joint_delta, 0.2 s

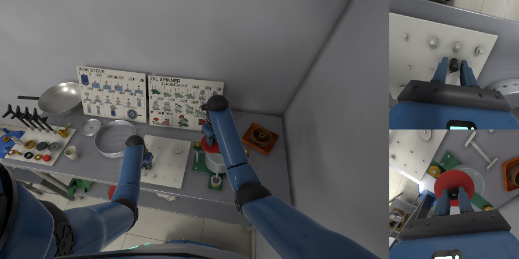R joints -25 31 76 0 -107 157, 562 15 241, 0 0 -100, 75 -66 0, 24. L joints 17 12 68 0 -79 -17, 478 335 33, 0 0 -100, 0 100 0, 32. Torso joints 835. Base. Camera 102 13 951, 58 10 -81, 17 -98 0

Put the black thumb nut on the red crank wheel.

R500501500500499503515 B500500500
